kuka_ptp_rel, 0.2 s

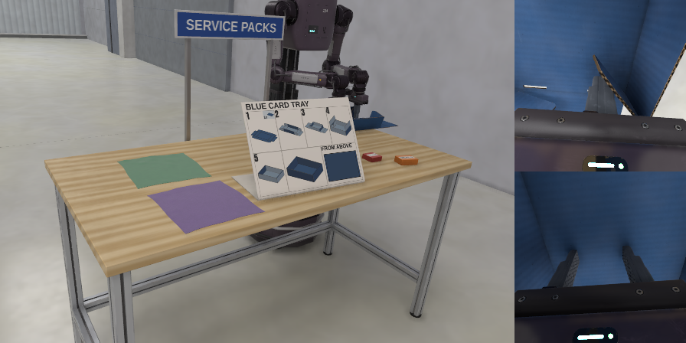R joints 2 2 -51 93 56 -94 -90, 349 -8 15, 0 0 -100, 100 -10 0, 60. L joints -17 9 -17 113 -7 -95 -71, 338 160 32, 0 7 -100, -100 10 0, 0. Torso joints 846. Base. Camera 1780 -1538 533, -75 55 -37, 57 82 7

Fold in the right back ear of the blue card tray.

R: GRIP(60.3)
L: PTP_REL {A1 -1.58, A2 1.92, A3 -3.43, A4 1.90, A5 0.58, A6 0.15, A7 3.36}
